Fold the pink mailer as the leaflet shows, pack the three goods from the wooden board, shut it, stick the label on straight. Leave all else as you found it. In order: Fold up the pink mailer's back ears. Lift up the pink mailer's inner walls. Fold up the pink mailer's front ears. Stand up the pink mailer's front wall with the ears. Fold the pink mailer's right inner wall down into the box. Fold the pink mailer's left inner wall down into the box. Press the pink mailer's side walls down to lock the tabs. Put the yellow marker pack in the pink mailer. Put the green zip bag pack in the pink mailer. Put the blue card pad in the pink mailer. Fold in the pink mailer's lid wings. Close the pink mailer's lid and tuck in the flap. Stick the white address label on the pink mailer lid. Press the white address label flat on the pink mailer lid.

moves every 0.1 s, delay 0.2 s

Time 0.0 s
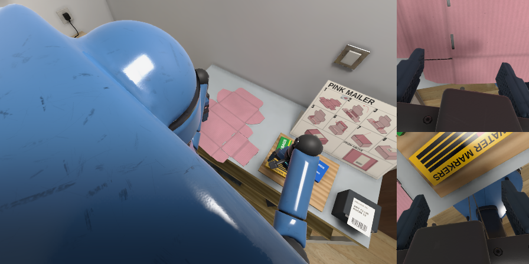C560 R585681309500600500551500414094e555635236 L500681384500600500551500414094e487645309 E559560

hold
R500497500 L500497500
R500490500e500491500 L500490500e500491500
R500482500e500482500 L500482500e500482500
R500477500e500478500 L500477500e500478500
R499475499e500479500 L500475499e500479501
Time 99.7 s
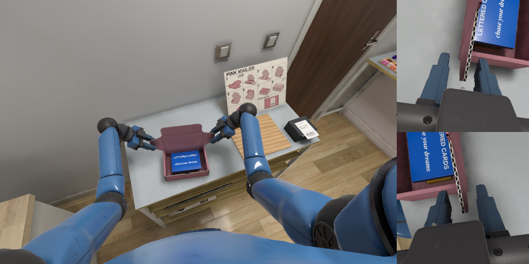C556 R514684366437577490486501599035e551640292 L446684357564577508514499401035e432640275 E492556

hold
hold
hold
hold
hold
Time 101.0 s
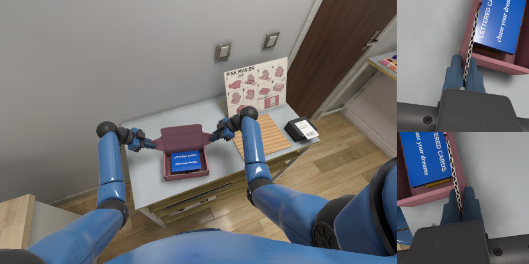C556 R514684364436577502505501600006e551644283 L447684355561577521533499406006e434644266 E492556

R497499489501529500500 L506500491500471501500
R495500491500529500500 L507500492500471501500
R494500492500529500500 L508501493501471500500
R493500492501528500500 L509501494501471500500
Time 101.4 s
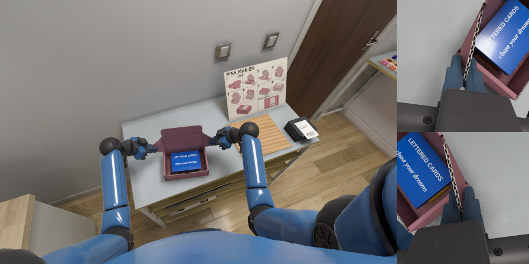C556 R513684361441576528543500590006e550649268 L448684352548577543566500425006e439648252 E492556

R493500492501528500500 L510501494500471500500
R492500493501528500500 L510501495500472500500
R491500494501528500500 L510501496501472500500
R491501494501527501500 L510502497501473499500
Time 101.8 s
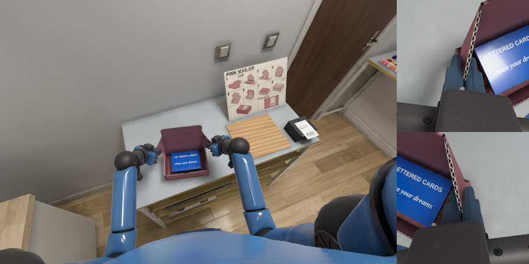C556 R510685357462576553581499559006e551650249 L453684349521576561594501467006e444650233 E492556

R492501495502525502500 L509502497503475499500
R492502495504523503500 L508503497505478499500
R494503494507519503500 L507504497507482499500
R496504493510514503500 L506505496510486500500
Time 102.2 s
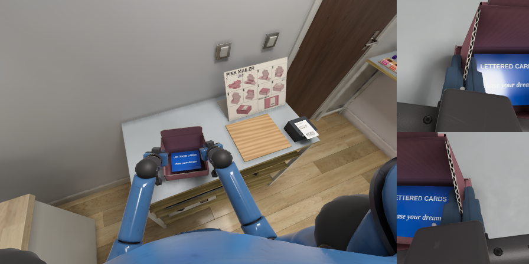C556 R507685354484572567597500523006e553650245 L457685347496572569600501505006e443650228 E492556

R498506493513509504500 L504507494513490501500
R500507493515504503500 L502508492515495501500
R501508492517501503500 L500509492517499502500
R502509492518501503500 L500510492518500503500
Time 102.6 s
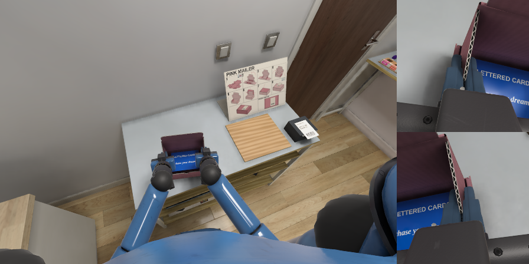C556 R506687351492557582600502509006e558649240 L459687345484557580598498520006e439649223 E492556

R502510493518500502500 L500511492517500503500
R502510495517500502500 L499511494517500503500
R501508496514500502500 L500509496514500502500
R501505497510500501500 L500506497510500501500
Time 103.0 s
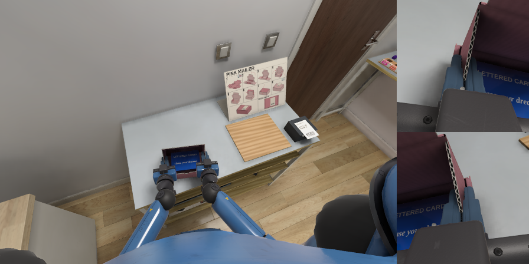C556 R506692348490532594599503510006e563648237 L459692342483533593598497519006e436648218 E492556

R500503498506500501500 L500504498506499501500
hold
hold
hold
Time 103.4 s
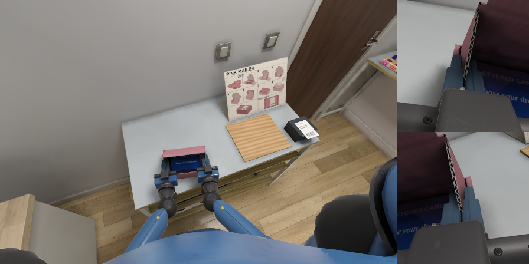C556 R506694347489522597599503511006e563648237 L459694340483523596598497518006e436648219 E492556

L499500500500500500500
R500499500500500500540
R500499500500500500540
R500499500500500500540
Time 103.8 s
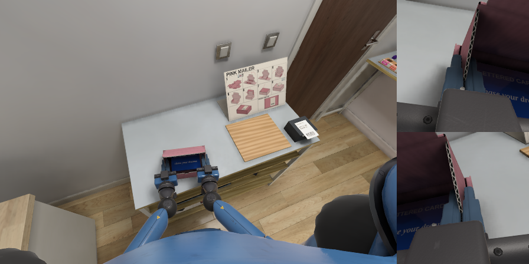C556 R506694347489523597599504511006e563648237 L459694340483523596598497518006e436648219 E492556

R500499498500500500540
R501499494500500500540
R502497486500500500527 L499500500500500501500
R503494477500500499500
